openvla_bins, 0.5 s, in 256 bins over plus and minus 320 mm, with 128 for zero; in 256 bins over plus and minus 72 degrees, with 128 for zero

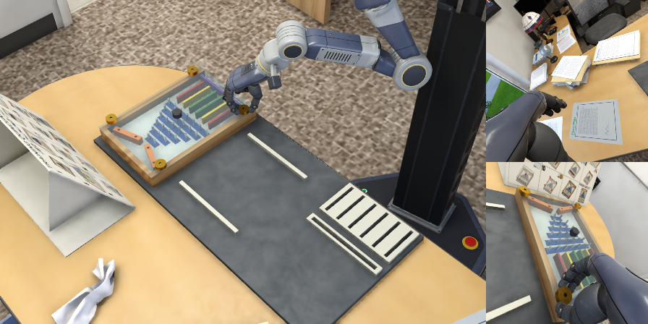R 3 -134 1592, 4 65 76, -99 -7 12, 19, tips 14 30 124, 24 63 125, 6 65 125, -10 41 57, -22 40 53. L 528 10 989, 4 65 76, 58 -64 51, 96, tips 15 12 123, 21 -106 124, 4 -106 125, -13 -107 122, -28 -104 102. Base. Camera 1189, -4 -65 -76

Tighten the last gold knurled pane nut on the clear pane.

127 128 128 130 167 174 55 127 121 130 129 132 129 128 132 129 128 128 128 128 128 128 128 128 128 128 128 128 255 128 128 128 128 128 128 128 128 128 128 128 128 128 128 128 128 128 128
